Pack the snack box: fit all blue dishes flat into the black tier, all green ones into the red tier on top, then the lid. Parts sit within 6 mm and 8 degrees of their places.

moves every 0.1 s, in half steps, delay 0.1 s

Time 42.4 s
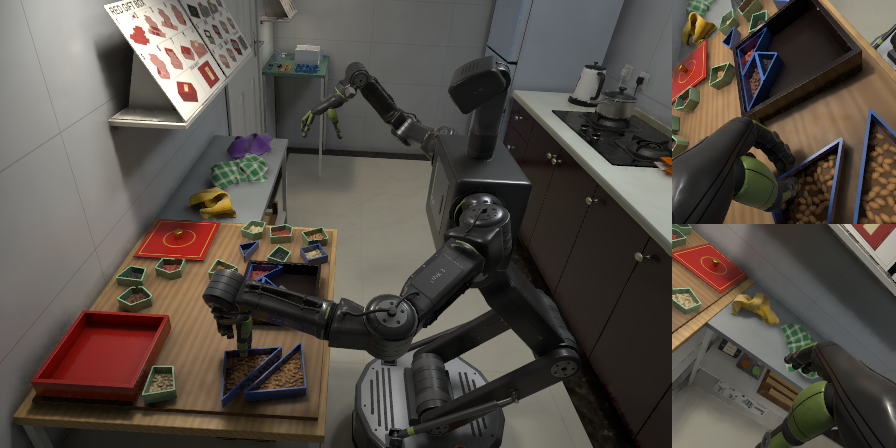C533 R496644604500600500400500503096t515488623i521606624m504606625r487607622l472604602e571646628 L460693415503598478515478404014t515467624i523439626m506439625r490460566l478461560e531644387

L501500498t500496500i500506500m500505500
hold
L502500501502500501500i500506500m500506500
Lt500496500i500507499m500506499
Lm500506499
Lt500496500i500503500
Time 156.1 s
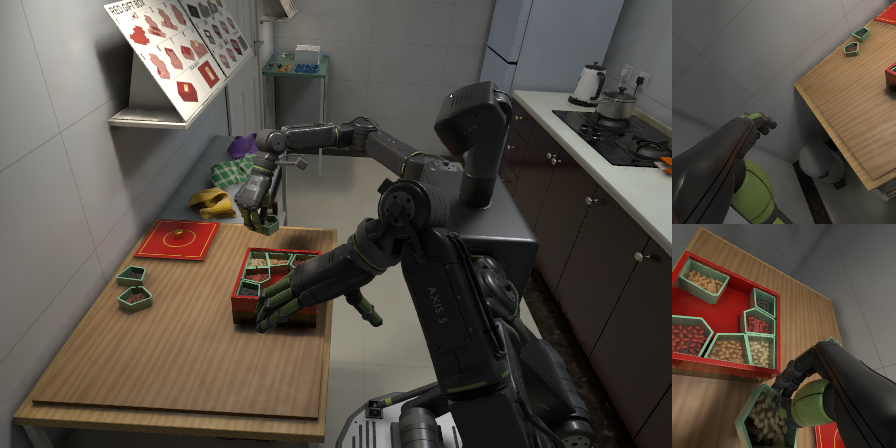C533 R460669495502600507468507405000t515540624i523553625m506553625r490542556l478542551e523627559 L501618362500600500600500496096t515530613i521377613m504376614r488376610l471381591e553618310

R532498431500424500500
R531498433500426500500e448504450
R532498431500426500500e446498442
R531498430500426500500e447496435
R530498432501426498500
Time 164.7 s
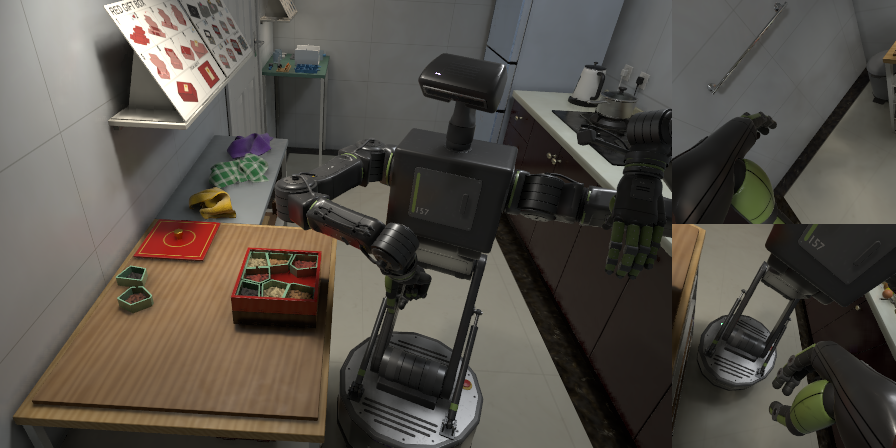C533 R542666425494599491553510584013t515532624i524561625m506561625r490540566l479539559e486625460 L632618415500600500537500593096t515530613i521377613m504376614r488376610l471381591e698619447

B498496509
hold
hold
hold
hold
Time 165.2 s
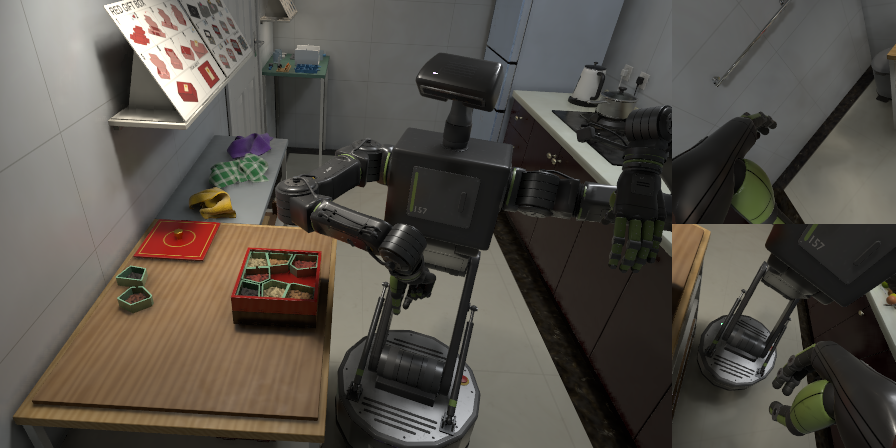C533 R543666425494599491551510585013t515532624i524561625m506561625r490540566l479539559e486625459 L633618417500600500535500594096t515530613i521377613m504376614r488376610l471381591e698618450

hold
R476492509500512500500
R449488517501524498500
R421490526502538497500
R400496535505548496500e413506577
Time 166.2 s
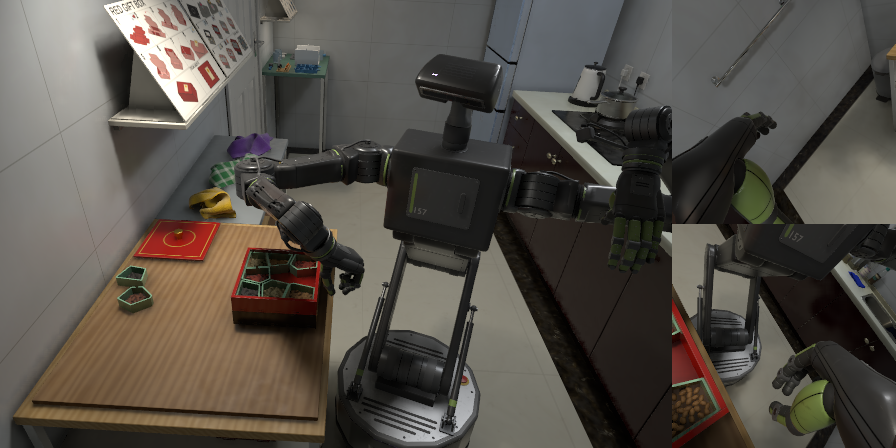C533 R504665437497600499594504535013t515532624i524561625m506561625r490540566l479539559e454628496 L633617417500600500535500594096t515530613i521377613m504376614r488376610l471381591e698618450

R380502540501558494500e465506609
R378498541501558494500e475508608
R379500542500558496500e486504598
R380504540499558495500e491504592
R380510540499560495500e498504584
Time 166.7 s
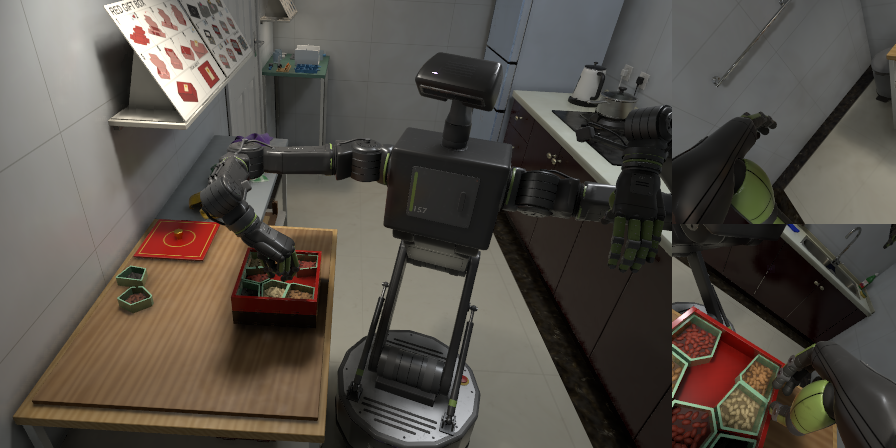C533 R471665448503600500598497479013t515532624i524561625m506561625r490540566l479539559e448630525 L633618418500600500535500594096t515530613i521377613m504376614r488376610l471381591e698619450

R383520539498560496500
R383528539498558496500
R383532539496556495500
R387532537495556497500
R387534537497556498500
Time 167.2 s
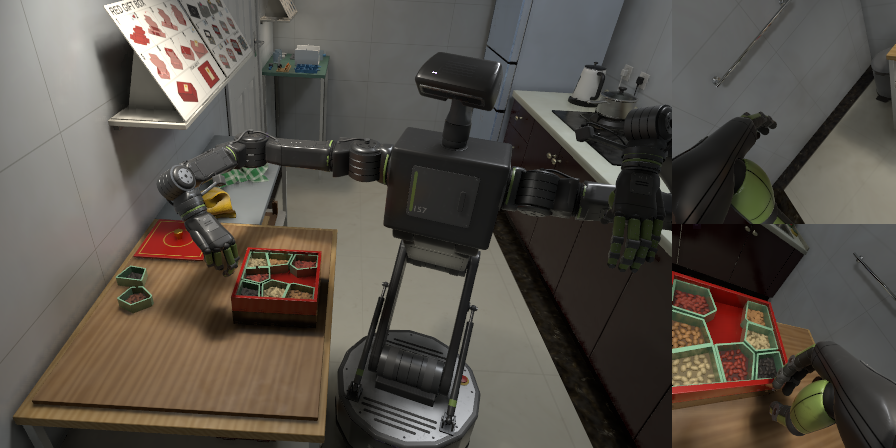C533 R438673458507600494571491430013t515532624i524561625m506561625r490540566l479539559e450631542 L633618418500600500535500594096t515530613i521377613m504376614r488376610l471381591e699618450

R389534538497556498500
R389534538494558499500
R386534539494558499500
R387530537496556500500
R390526536495556501500
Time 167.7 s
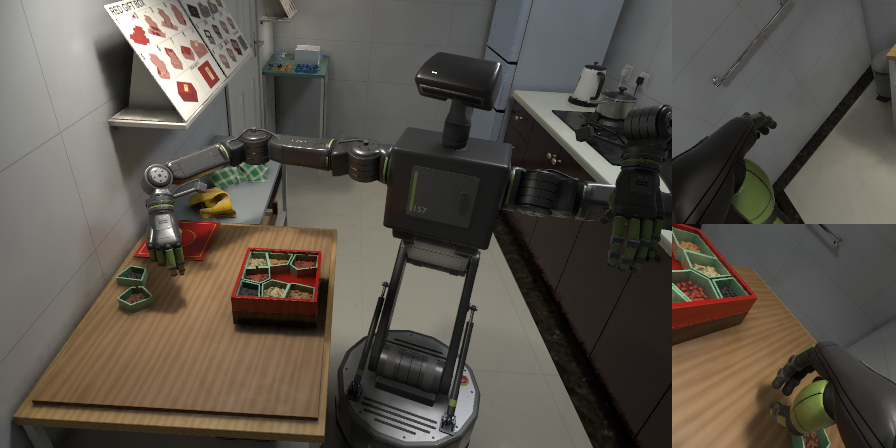C533 R406682469505599487524486404013t515532624i524561625m506561625r490540566l479539559e450632546 L633617418500600500535500594096t515530613i521377613m504376614r488376610l471381591e699618450

R396518533495554501500
R408510528496548502500
R435510518496534502500
R460512509499522502500
R483506502499510502500
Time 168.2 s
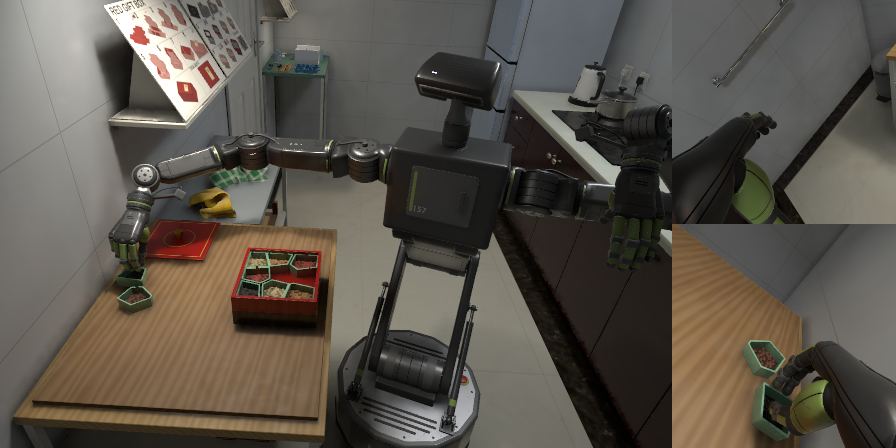C533 R381687477498598482482482403013t515532624i524561625m506561625r490540566l479539559e450634541 L633617418500600500535500594096t515530613i521377613m504376614r488376610l471381591e699618450

R497500498
hold
hold
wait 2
R504498498
R505496496
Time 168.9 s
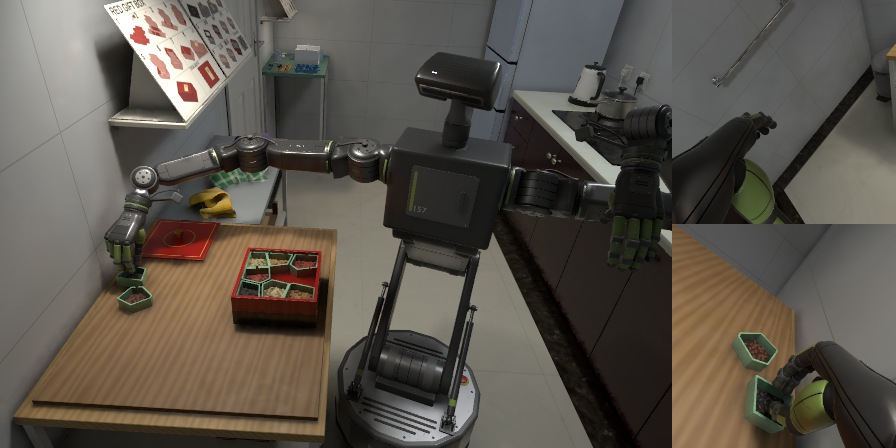C533 R379688477496598482480482404013t515532624i524561625m506561625r490540566l479539559e449635541 L633617418500600500535500594096t515530613i521377613m504376614r488376610l471381591e699618450

hold
hold
hold
R502504508500502500500
R503510518
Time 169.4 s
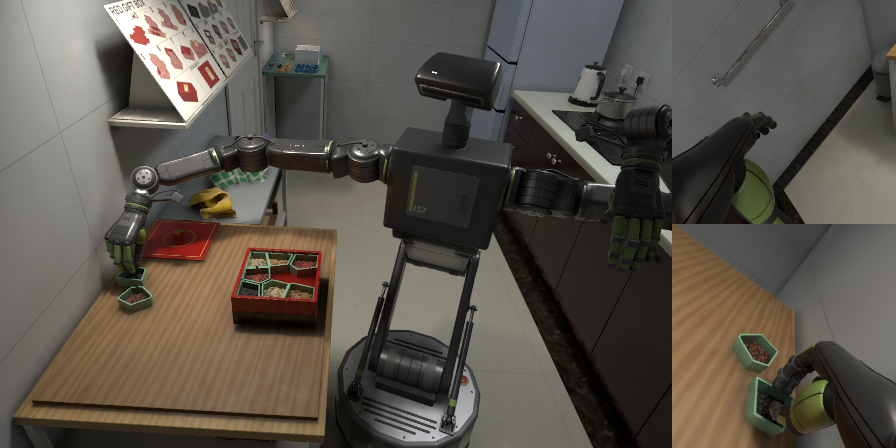C533 R380688477496598482479482404013t515532624i524561625m506561625r490540566l479539559e450634542 L633617418500600500535500594096t515530613i521377613m504376614r488376610l471381591e699618450

R502520522502502501500
R500526516
R502532508
R502536501t498493502
R500536496t498489504
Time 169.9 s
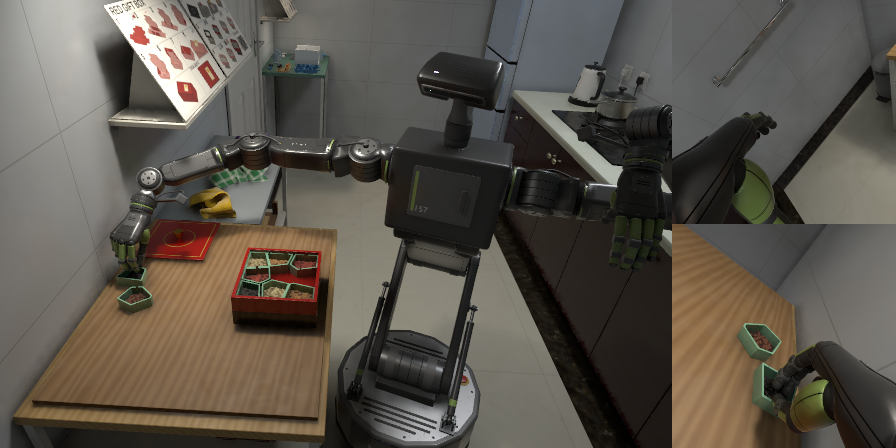C533 R380691482495598481477481404003t516542620i524561625m506561625r490540566l479539559e450635544 L634618418500600500535500594096t515530613i521377613m504376614r488376610l471381591e699618450

Rt498486505
Rt498483506
Rt498480506
R498530492t497478506
R499516493t497477506
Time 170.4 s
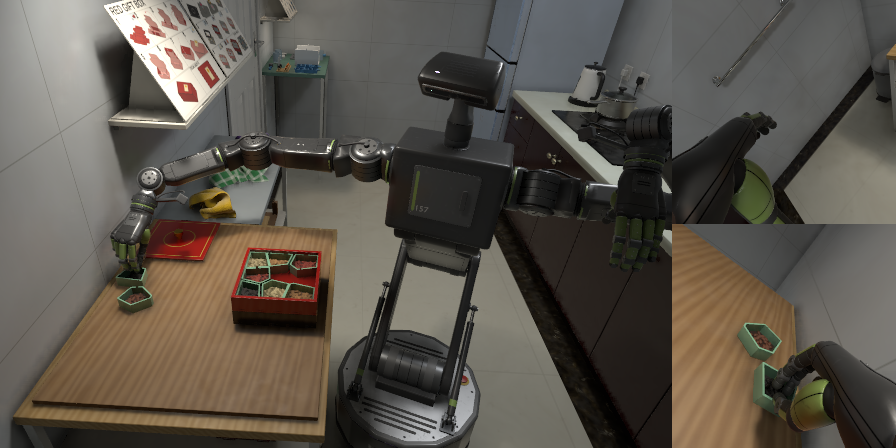C533 R380691481495598481477481405004t516542622i524561625m506561625r490540566l479539559e450635543 L634618418500600500535500594096t515530613i521377613m504376614r488376610l471381591e698618449

R500500496t497475505
R498488499t498477504
R498474499t500495500
R502468501t501510498
R504474500t502514498
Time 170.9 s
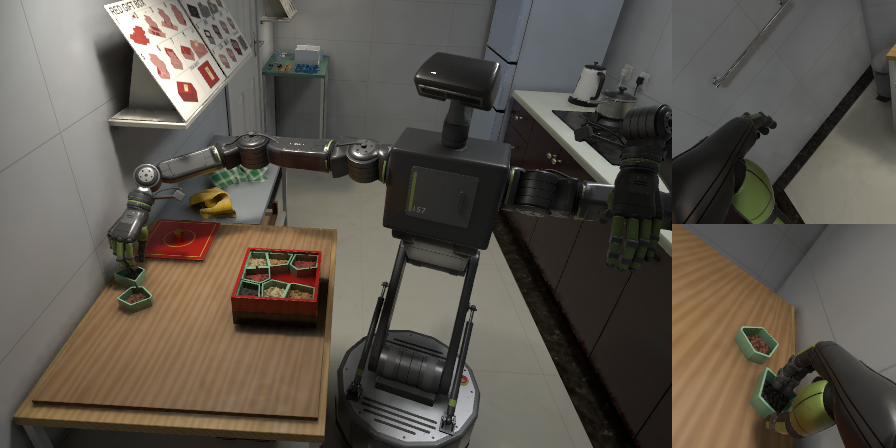C533 R380687481496598483478482404024t514522626i524561625m506561625r490540566l479539559e450633545 L633617418500600500535500594096t515530613i521377613m504376614r488376610l471381591e698618450

R504486498
hold
hold
hold
R502502501499512502500
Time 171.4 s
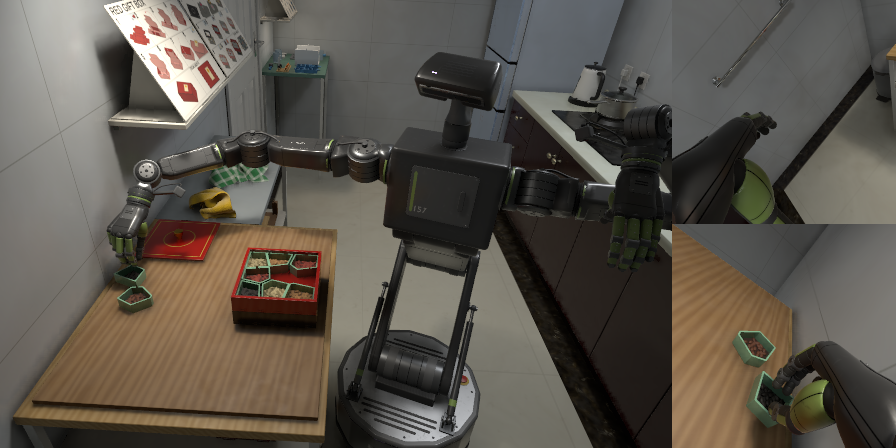C533 R380685481496598483478482404014t515532625i524561625m506561625r490540566l479539559e450633545 L633617418500600500535500594096t515530613i521377613m504376614r488376610l471381591e699618450

R502506504499524502500
R505510507500530500500
R503514506498532499500
R502522504497522501500
R502528501499510502500
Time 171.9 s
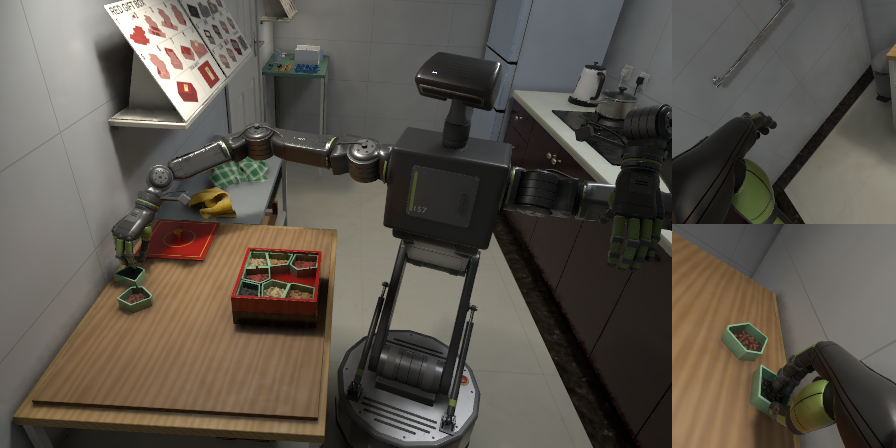C533 R380690482492598483456481412014t515532625i524561625m506561625r490540566l479539559e453630553 L633617418500600500535500594096t515530613i521377613m504376614r488376610l471381591e699618450

R501528498
R501522498
R501510498
hold
R503498499
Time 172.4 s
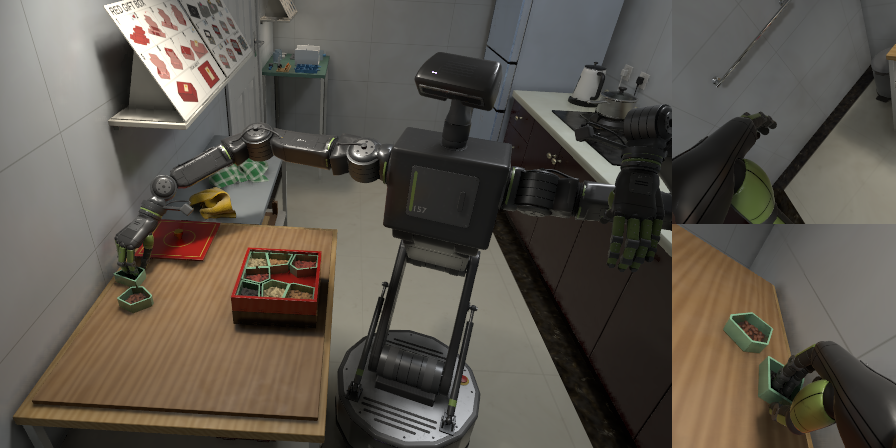C533 R380695482491598483455481413014t515532625i524561625m506561625r490540566l479539559e452631553 L633617418500600500535500594096t515530613i521377613m504376614r488376610l471381591e698618450

hold
Rt500506500i500495500m500496500
hold
R501500498t500506500i500494500m500495501
Rt500506499i500494500m500495500
Rt500506500i500494500m500495500
Rt500503499i499498499m500499499
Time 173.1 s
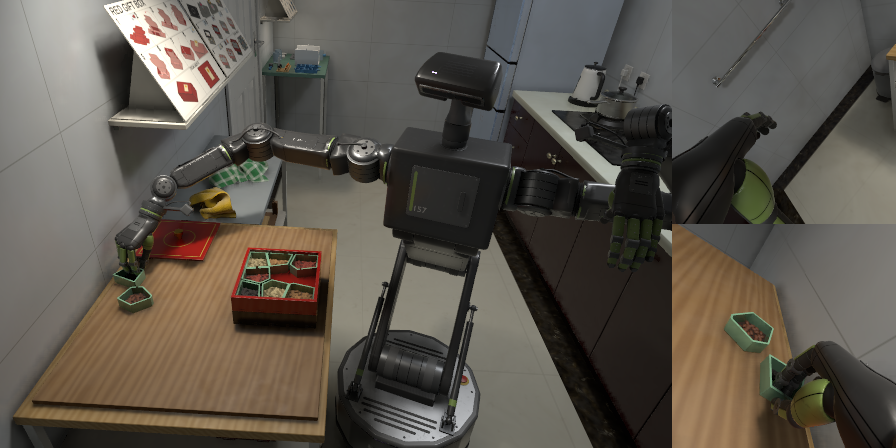C533 R380695482491598483455481413001t515538625i524554626m506555626r490540566l479539559e452631552 L633617418500600500535500594096t515530613i521377613m504376614r488376610l471381591e698618450

Rt501508497i498497498m500497498r500500499l500500499
Rt501513495i498495497m499495497r500500497l501500497
R503494499t501515494i499493497m499494497
R510476499500496500500i499492497m499493497r500500497
R525460496500488500500r500500497l501500497
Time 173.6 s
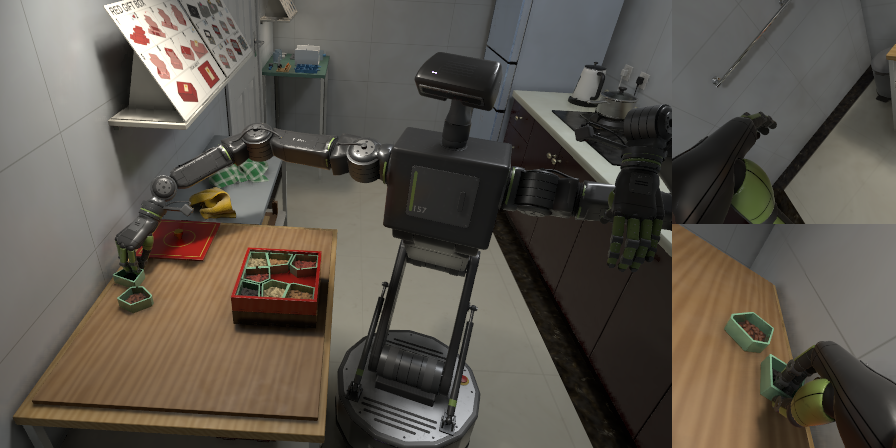C533 R380694482491598483455481413000t515541624i524554625m506554625r490540563l479539557e453630553 L633617418500600500535500594096t515530613i521377613m504376614r488376610l471381591e699618450

R559460490500470500500
R590464484500452500500r500500497
R605456482500444500500t502513495r500500497l500500498
R609446479500442500500
R609442479500442500500
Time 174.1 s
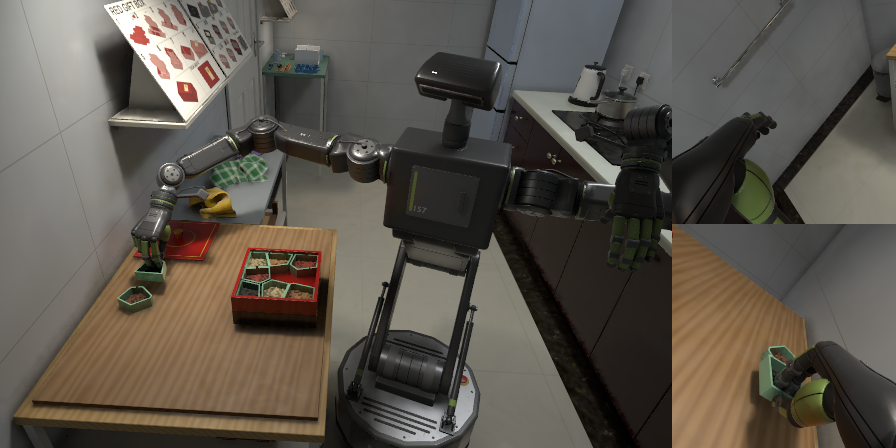C533 R401683479497598481490481402000t515541624i524553625m506554625r491540559l479539553e456626561 L633617418500600500535500594096t515530613i521377613m504376614r488376610l471381591e698618450

R609438479500440500500r499501498l500501499e505502512
R610442480501440498500
R611448478501440498500
R615460476501438498500r500501499l500501499
R621472474499434497500
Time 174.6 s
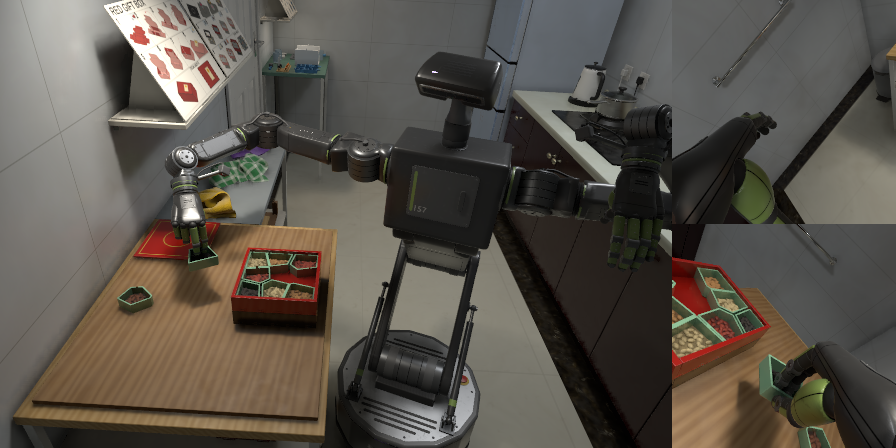C533 R431669474507598483544482412000t515540624i524553625m506554625r490541557l479540552e456627562 L633617418500600500535500594096t515530613i521377613m504376614r488376610l471381591e699618450

R623486474499434497500
R623494474501434498500r500502499l500501499
R623498474501434498500
R621500474501436498500
R612502477500440500500
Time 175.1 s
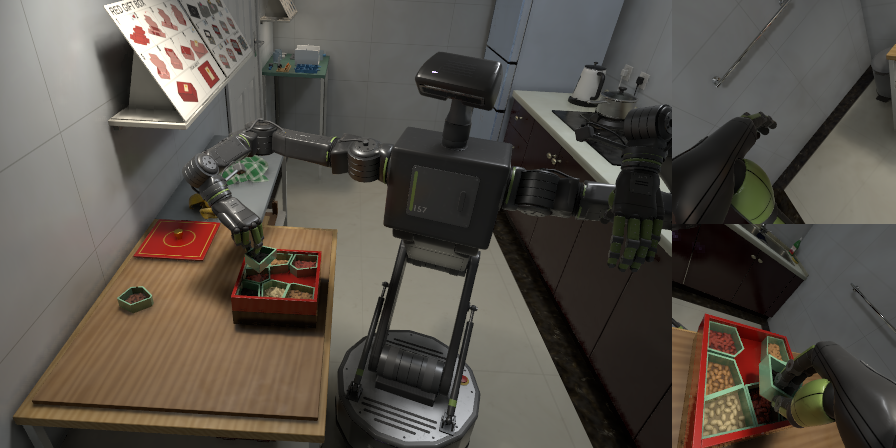C533 R465666467516598491587482454000t515540624i524553625m506554625r490543556l478542551e451630549 L633618418500600500535500594096t515530613i521377613m504376614r488376610l471381591e699618450

R599508480500446500500
R567516488501464498500
R536522493499482497500
R515516497499492497500
hold
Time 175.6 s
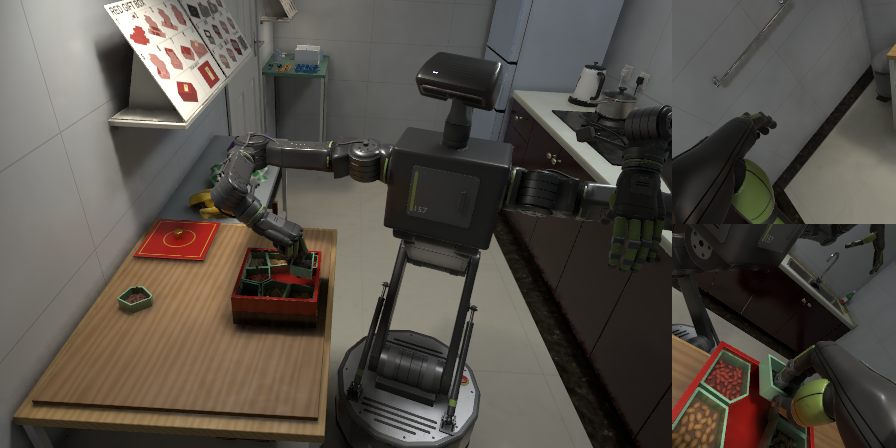C533 R484670464518598497598482488000t515540624i524553625m506554625r490543556l478542550e449634538 L633618418500600500535500594096t515530613i521377613m504376614r488376610l471381591e699618450

hold
hold
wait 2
R499500502
hold
hold
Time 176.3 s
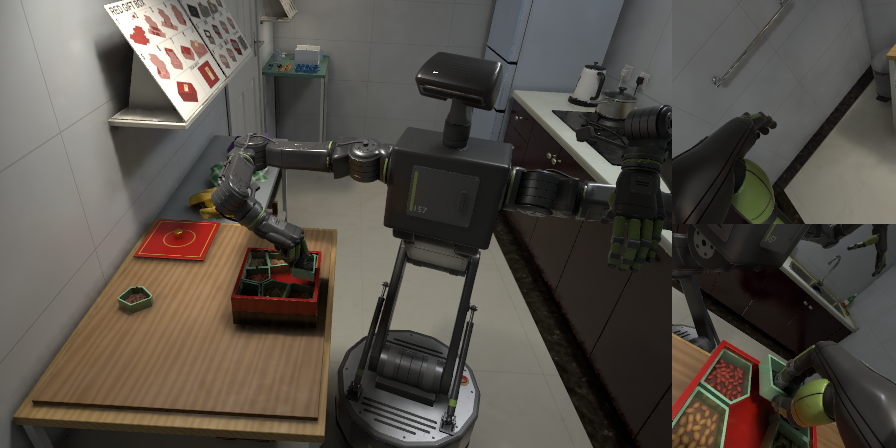C533 R484671464519598497597481488000t515540624i524553625m506554625r490543556l478542550e449634538 L633618418500600500535500594096t515530613i521377613m504376614r488376610l471381591e699618450

R500498500
hold
R500500500500502500500
R502506504498506499500
R505512507497510498500
R503512506497506498500
R503510502
R504508500
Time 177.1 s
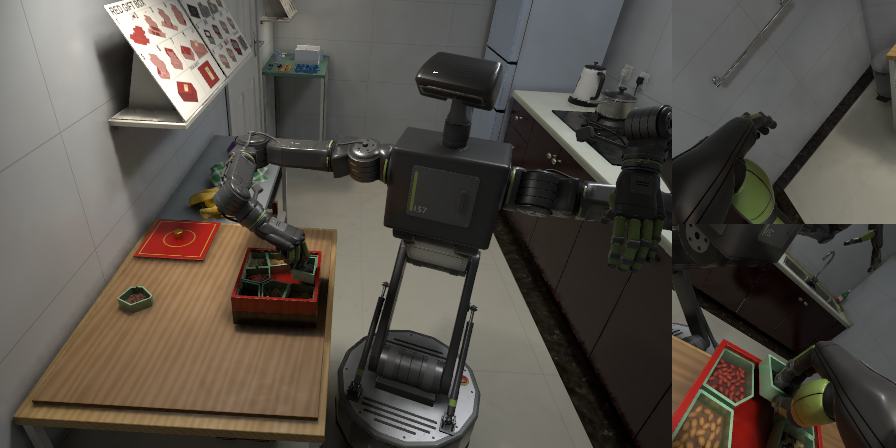C533 R485673465519598494597480484000t515540624i524553625m506554625r490543556l478542550e450633542 L633618418500600500535500594096t515530613i521377613m504376614r488376610l471381591e699618450

R503506499
R503508499
R502510501
R502514501
R500520500
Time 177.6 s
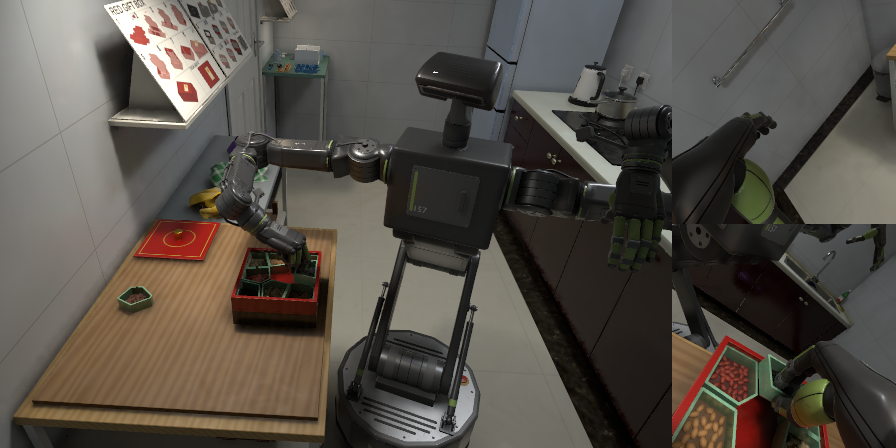C533 R486676465519598494597480484000t515540624i524553625m506554625r490543556l478542550e450634542 L633618418500600500535500594096t515530613i521377613m504376614r488376610l471381591e699618450

R501524498
R501522498
R503516499
R503512499
hold
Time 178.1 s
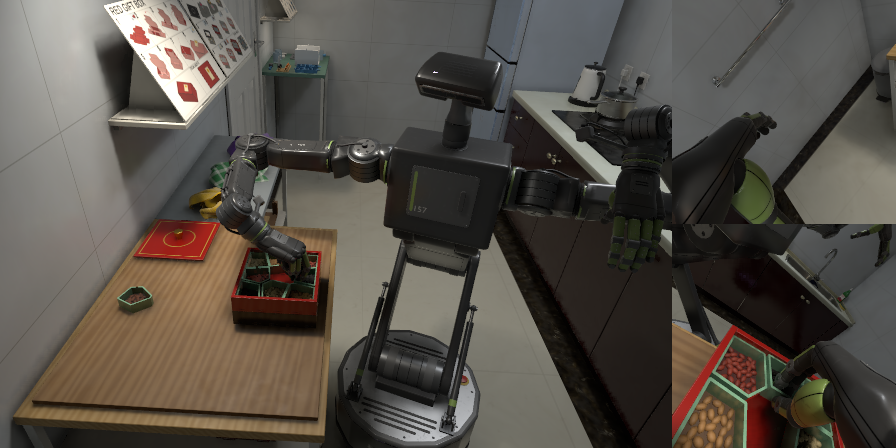C533 R486682465519598494597480484000t515540624i524553625m506554625r490543556l478542550e450635541 L633618418500600500535500594096t515530613i521377613m504376614r488376610l471381591e699618450

hold
Rt501511496i498495498m500495497
R501498498t500504499i499498499m500498499
Rt500499500i500501500m500501500
R501494498t500497500i501503500m500503500
R498474499499504502500t500495500i501505500m500505500
R489456499499508502500t500494500i500507500m500506500r500498504l500499503
R456452496501524503500t500496500r500499504
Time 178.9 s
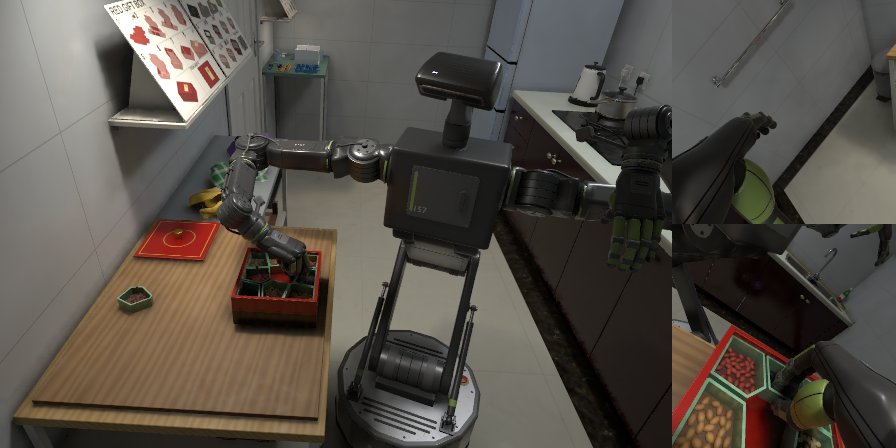C533 R485679464519598493596480482007t515535624i524556625m506558625r490543556l478542551e450634542 L633618418500600500535500594096t515530613i521377613m504376614r488376610l471381591e699618450

R423458490501542505500r500498507l501498506
R400474486503554506500l501499503
R387488484505562507500r500500504
R381494483506566506500r500500502l500500502
R377496481508568507500r500500502
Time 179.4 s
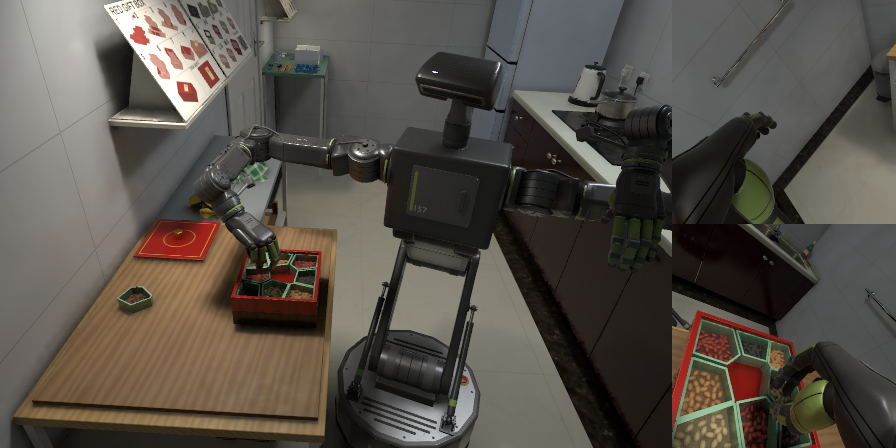C533 R460671461510599490579486440013t515532624i524561625m506561625r490541563l479540556e451630549 L633617418500600500535500594096t515530613i521377613m504376614r488376610l471381591e699618450

R376498480508570507500
R376498480508568507500r500500502l500500502
R374498479509568505500
R377498478510568503500
R375500477510570503500e490504453 Le500502500
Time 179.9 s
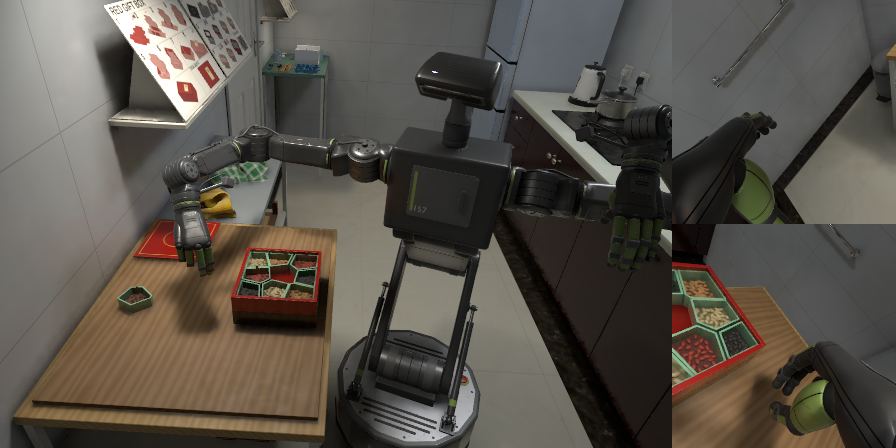C533 R426671455501600495527495404014t515532624i524561625m506561625r490541566l478539559e450632544 L633617418500600500535500594096t515530613i521377613m504376614r488376610l471381591e699618450

R375500477510570503500
R380508480509566500500
R389522481510562499500
R409542482507550499500
R434558486504536500500
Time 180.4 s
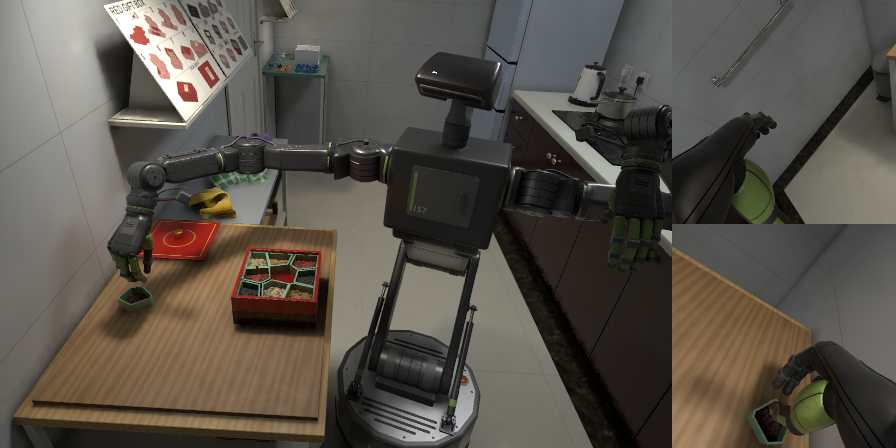C533 R393675450503600504466504406014t515532624i524561625m506561625r490541566l478539559e448634524 L633618418500600500535500594096t515530613i521377613m504376614r488376610l471381591e699618450

R461558492503522502500
R486546497502510504500
R497524501
R502506501
hold
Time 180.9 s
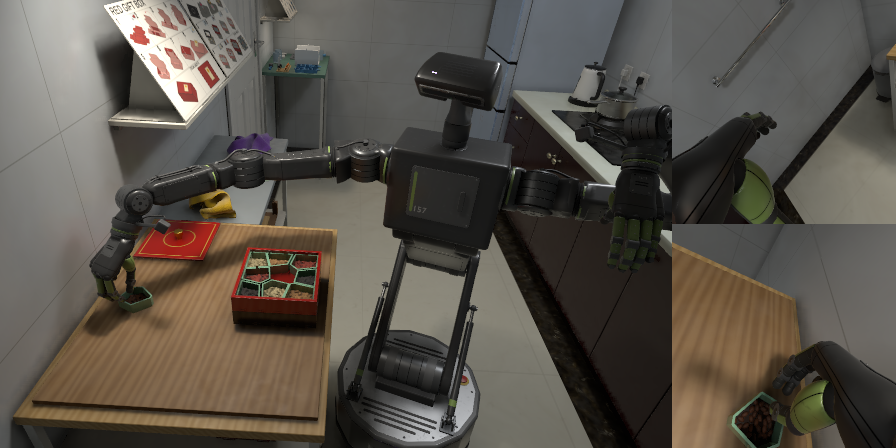C533 R385687449503600506453506412014t515532624i524561625m506561625r490541566l478539559e449637519 L633618418500600500535500594096t515530613i521377613m504376614r488376610l471381591e699618450

hold
hold
hold
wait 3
R500506500
R498516499501498498500
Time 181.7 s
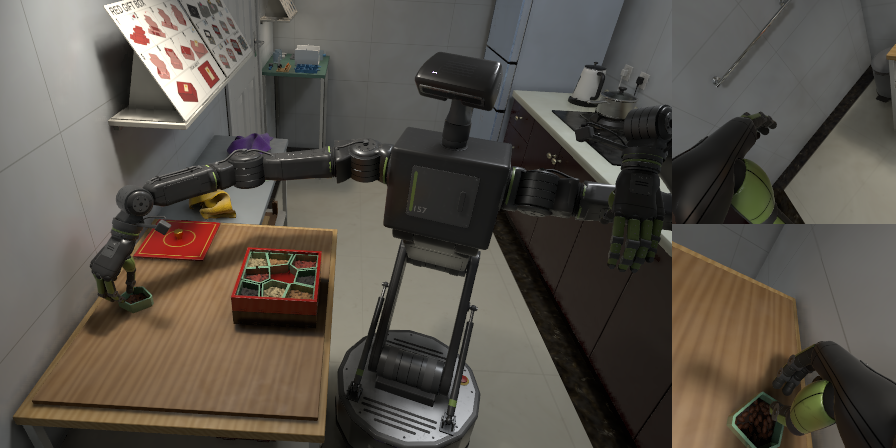C533 R385687449502600506453506412014t515532624i524561625m506561625r490541566l478539559e449637519 L633618418500600500535500594096t515530613i521377613m504376614r488376610l471381591e699618450

R498524499
R500528500
R502524501
R502514501
R502506501
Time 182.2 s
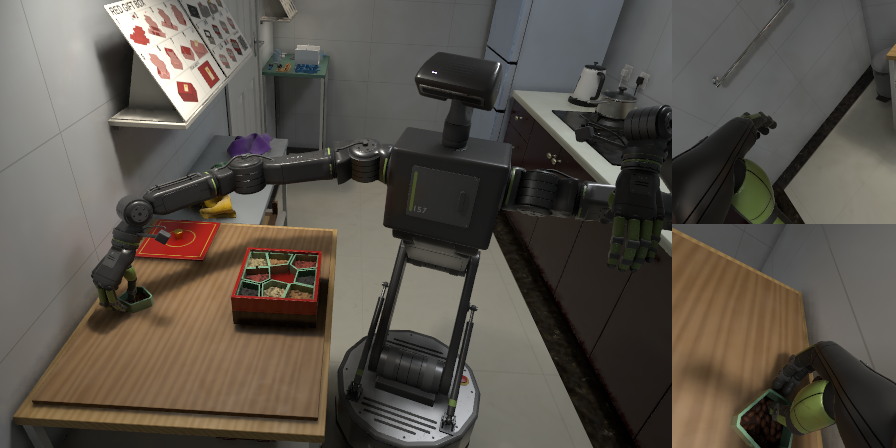C533 R385694449503600506454507412014t515532624i524561625m506561625r490541566l478539559e449640516 L633618418500600500535500594096t515530613i521377613m504376614r488376610l471381591e699618450

hold
hold
hold
R502498501t500505500i500496500m500495500
hold
Rt500505500i500496500m500495500
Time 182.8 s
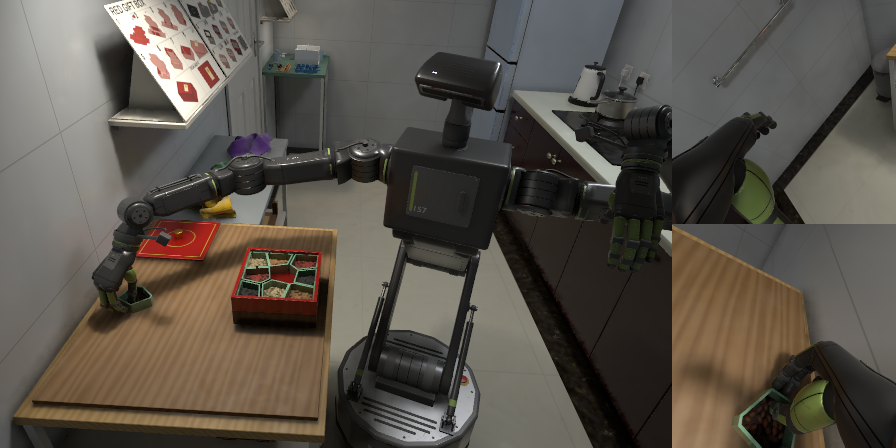C533 R385694449503600506454507412007t515536624i524558625m506558625r490541566l478539559e449640516 L633618418500600500535500594096t515530613i521377613m504376614r488376610l471381591e699618450

R502498501t500505500i500495500m500495500
Rt500504500m500495500
Rt500505500i500495500m500495500
Rt501503499i499499500m500498499
R502494501t501509496i499497498m500496497r500500498l501500499
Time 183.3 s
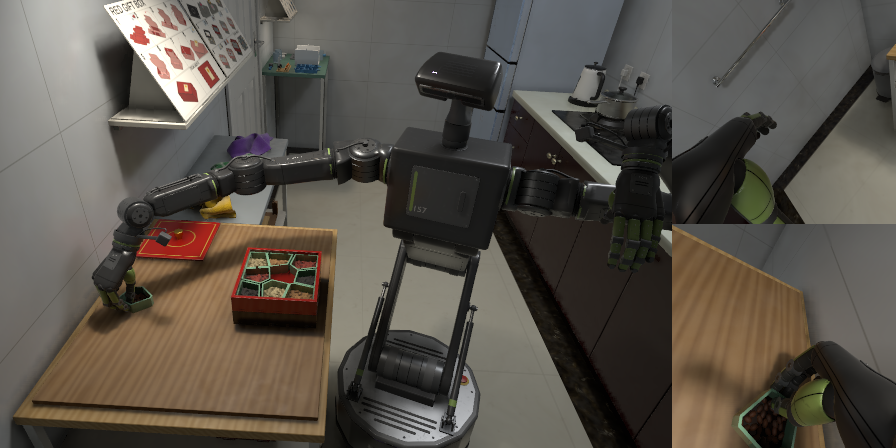C533 R385694449503600506454507412000t515539625i524554626m506554626r490541566l478539559e449640516 L633618418500600500535500594096t515530613i521377613m504376614r488376610l471381591e699618450

R502476501t502514494i498495497m499494496r500500497l501500497
R502450501t502515494i498494497m499493496
R508430502499504502500r500500497e494466522
R520420505500506500500t501514495r500500497l500500498e496466535
R536420509500510500500l500500498
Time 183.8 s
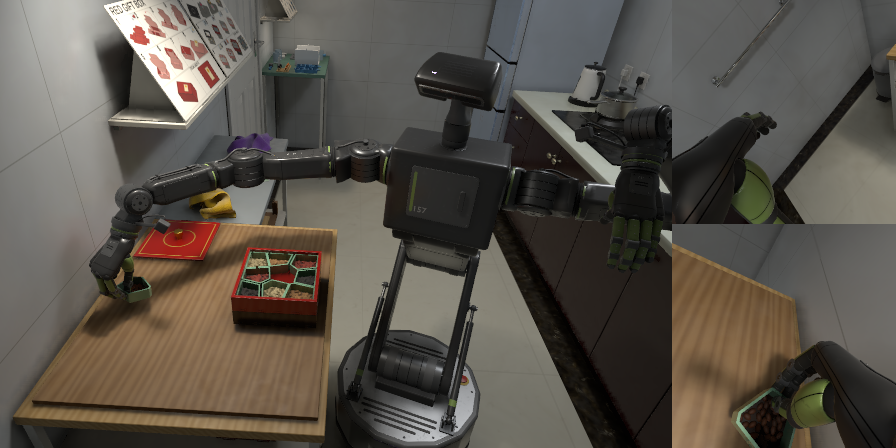C533 R387681449503600506452506413000t515540624i523554625m506553625r490541562l479540556e448634521 L633618417500600500535500594096t515530613i521377613m504376614r488376610l471381591e698618450

R556428511500516500500r500500497l500501498
R577444514500524500500
R596462518500530500500r500500497l500501498
R609480519499534497500
R617492521499536497500
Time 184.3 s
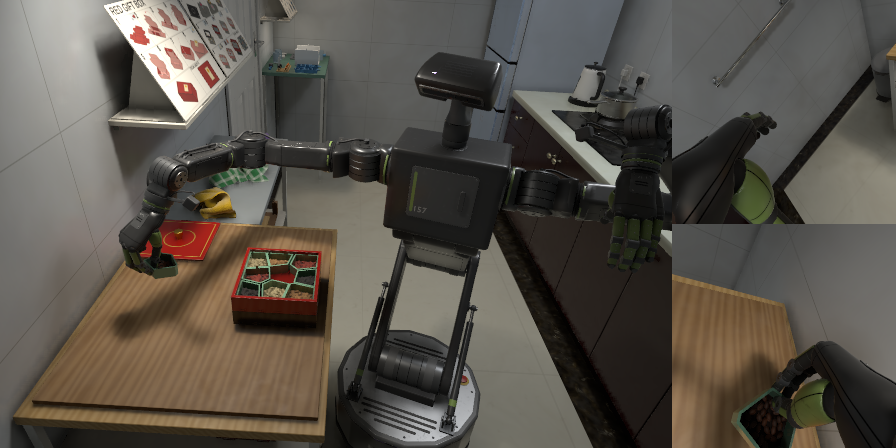C533 R409669453504600504432506427000t515540624i523554625m506553625r491540558l479541553e449631540 L633617418500600500535500594096t515530613i521377613m504376614r488376610l471381591e698618450

R620498520501538498500r499501498l500501498
R620500520501538498500
R618500519501536498500
R620500520501536498500r500502499
R618500519501536498500
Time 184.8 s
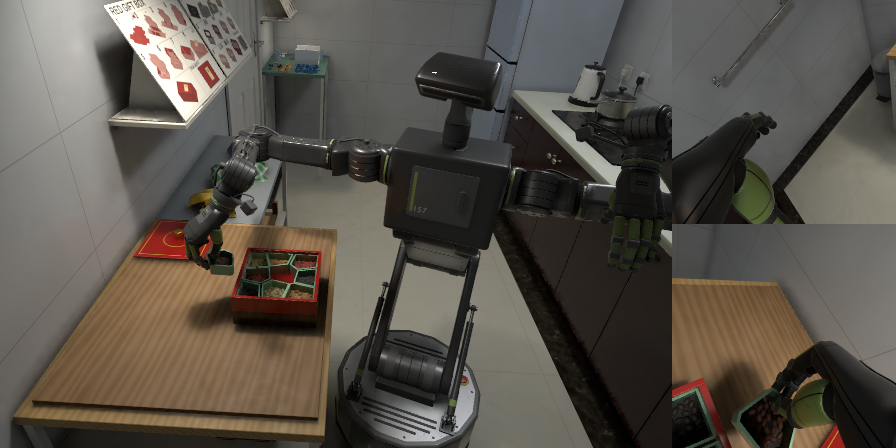C533 R442669460505600502411505455000t515540624i523554625m506553625r490542556l478542551e450630545 L633618418500600500535500594096t515530613i521377613m504376614r488376610l471381591e698618450

R615500517501536498500
R606502517502534497500e491498444 Le498500499
R592504516502528497500
R567506511501520498500
R547508506501514498500
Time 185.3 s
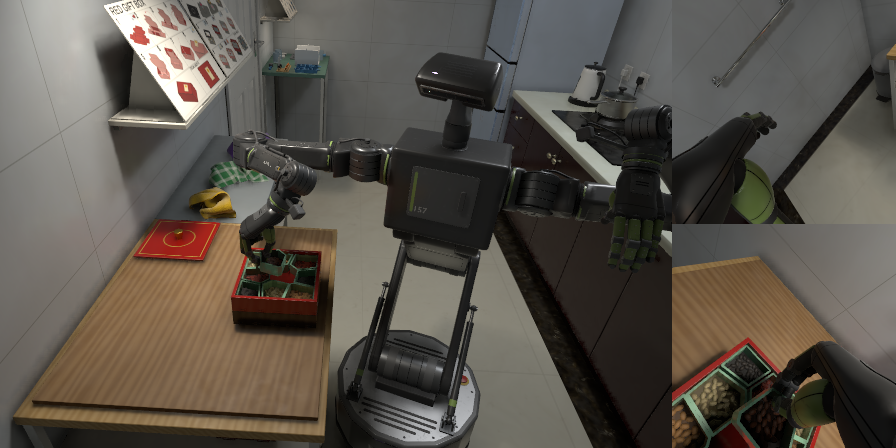C533 R468669464505600499402505482000t515540624i523554625m506553625r490543556l478542551e448630533 L633618418500600500535500594096t515530613i521377613m504376614r488376610l471381591e698619449

R524504502
R506500501504502498500
R500500500
hold
Rt500514495
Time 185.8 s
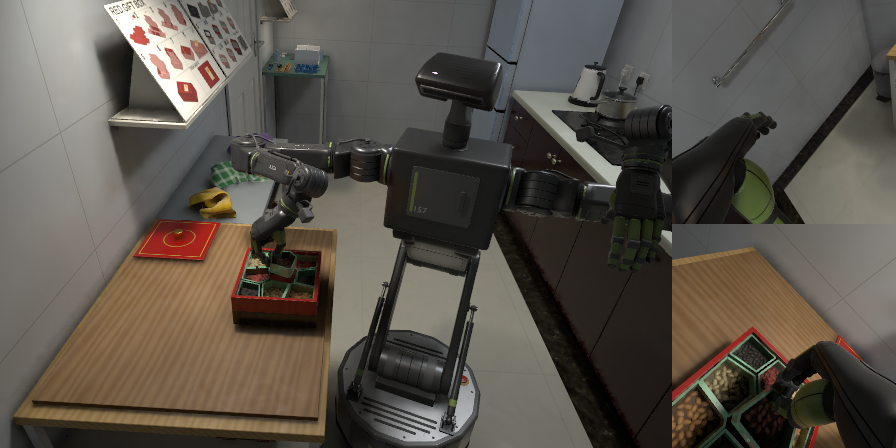C533 R471670465506600501401506485000t515540624i523554625m506553625r490543556l478542551e448631529 L633618418500600500535500594096t515530613i521377613m504376614r488376610l471381591e698619449

hold
R500500500
hold
hold
hold
R498506503499494495500
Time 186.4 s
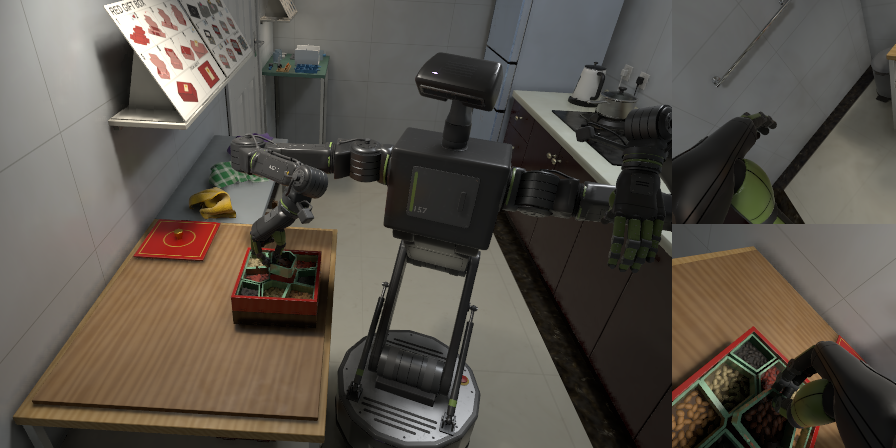C533 R471670465507600501401507485000t514540624i523554625m506553625r490543556l478542551e448631529 L633618418500600500535500594096t515530613i521377613m504376614r488376610l471381591e698619449

R495512504499490490500
R497512505498492492500
R499510502
R500508500
R500508500
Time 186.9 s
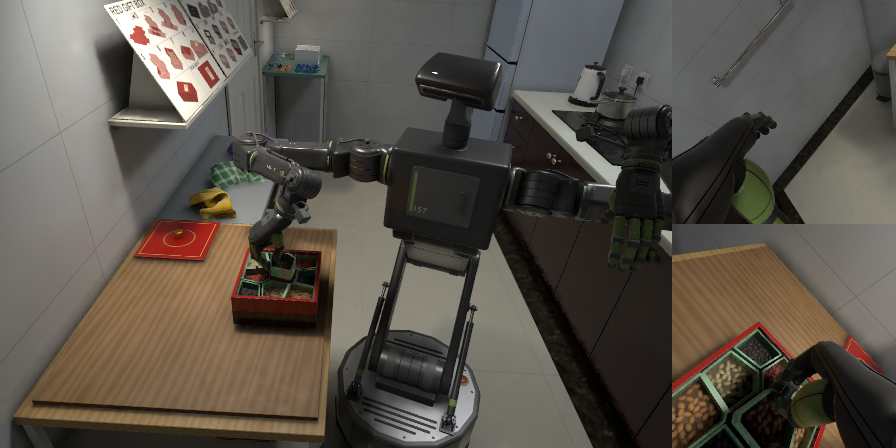C533 R470674465512599500403511479000t514540624i523554625m506553625r490543556l478542551e449631535 L633618418500600500535500594096t515530613i521377613m504376614r488376610l471381591e698619449

R500510500
R500510500
R500508500
R500508500
R500510500
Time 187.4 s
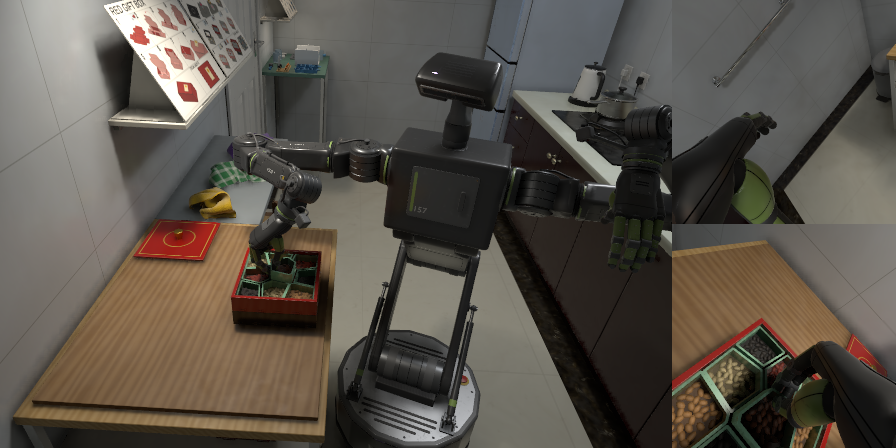C533 R470677465512599500403511480000t514540624i523554625m506553625r490543556l478542551e449632535 L633618418500600500535500594096t515530613i521377613m504376614r488376610l471381591e698619449

R500510500
R500508500
R500508500
R502508501
R502508501
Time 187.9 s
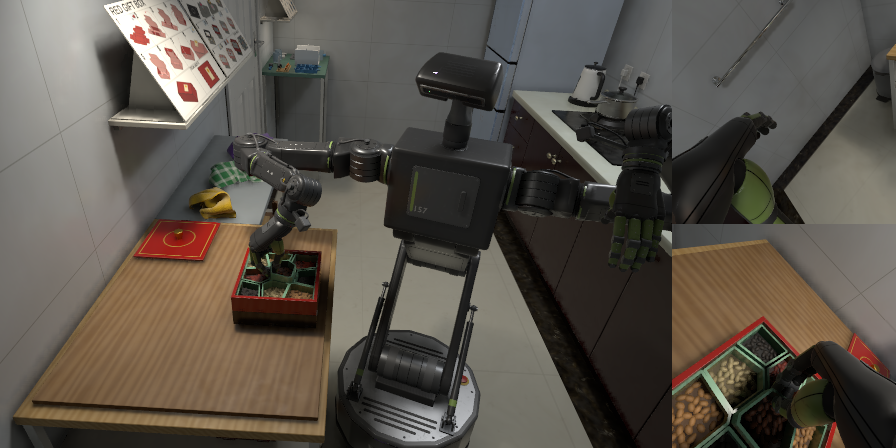C533 R470678465511599499403511480000t514540624i523554625m506553624r490543556l478542551e449632535 L633618418500600500535500594096t515530613i521377613m504376614r488376610l471381591e698619449

hold
hold
Rt500507497i500498499m500498499
R500506500t500501500i500500501m500499500
Rt500498500i500502500m500502500
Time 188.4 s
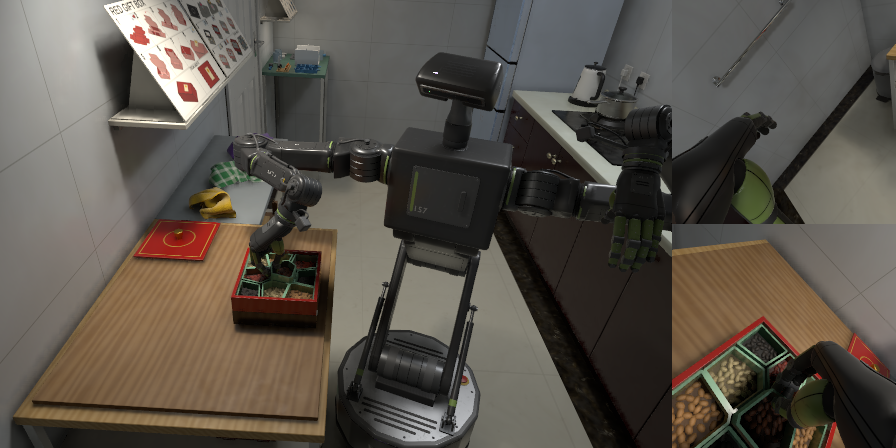C533 R470678465511599499403511480000t514538624i523553624m506552624r490543556l478542551e449632535 L633618418500600500535500594096t515530613i521377613m504376614r488376610l471381591e698619449

R502502501t500497500i500505500m500505500
R502486501t500496499i500508500m500508500r500499502l500499501
R500466500t501496499i501509501m500509501r500497503l501497503
R500456500i501504501m500505501r500498506l500499504
R502462501m500501501r500499504l500499503
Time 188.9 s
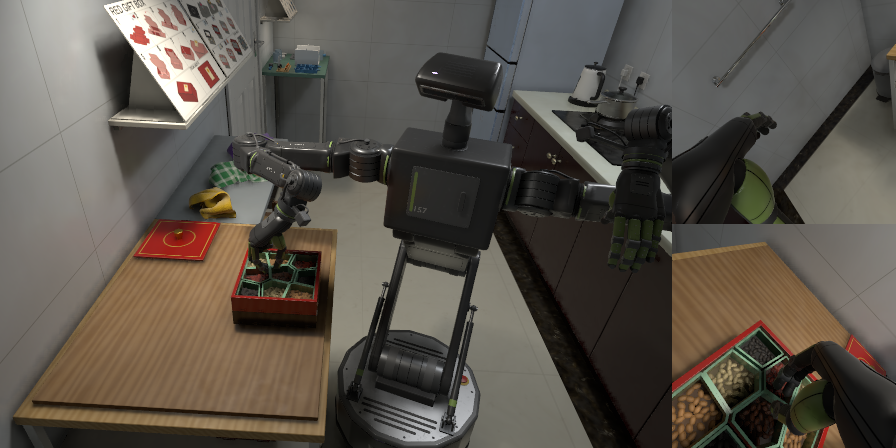C533 R470672465512599500403511480014t515533624i523562625m506562625r490540559l478539554e448631534 L633618418500600500535500594096t515530613i521377613m504376614r488376610l471381591e698619449

R500478500i500499500r500500503l500501504
R500492500t500500501r500500502l501499504
R500498500r500500502l501499504
Rr500500502
Rr500500502 B500500499
Rr500500502 B497498491
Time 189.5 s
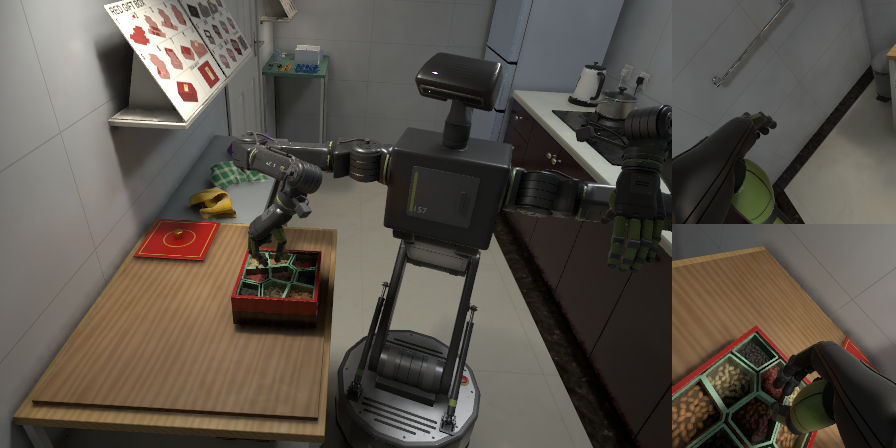C533 R470670465512599500403511480014t515532625i524561625m506561625r490540564l479539559e448631534 L633618418500600500535500594096t515530613i521377613m504376614r488376610l471381591e698619449

Rr500500502 B492496476
B487494460
B482492447
B479490438
B478489434
